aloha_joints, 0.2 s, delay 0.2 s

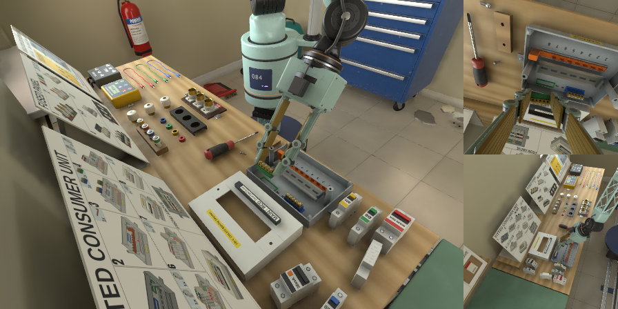R joints -33 41 107 -70 33 114, 835 311 80, 52 -27 -81, 37 93 -8, 48. Torso joints 41. Base. Camera 1275 465 534, -63 -39 -67, -44 89 -10
[-0.569, 0.717, 1.867, -1.227, 0.571, 1.995, 0.27, 0.041, 0.000, 0.000, 0.000]

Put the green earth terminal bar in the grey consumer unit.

[-0.563, 0.756, 1.866, -1.257, 0.531, 2.146, 0.20, 0.041, 0.000, 0.000, 0.000]
